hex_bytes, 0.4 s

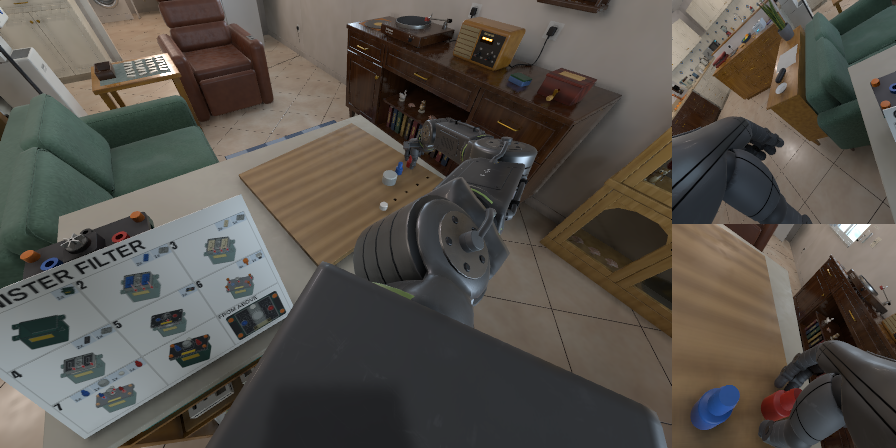R 263 550 714, 0 100 0, -5 0 100, 33, tips 13 16 104, 19 62 105, 5 62 105, -8 34 55, -18 33 50. L -523 164 -83, 0 100 0, 89 0 -45, 81, tips 13 10 103, 18 -89 104, 3 -90 105, -11 -90 102, -24 -88 86. Base. Head -63 52. Camera 1408, 0 78 62, 100 0 0

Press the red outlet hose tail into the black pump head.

800800800800800800BD28028538008077A38018007A3801800800800800800800800800800800800800000800800800800800800800800800800800800800800800800800800800800
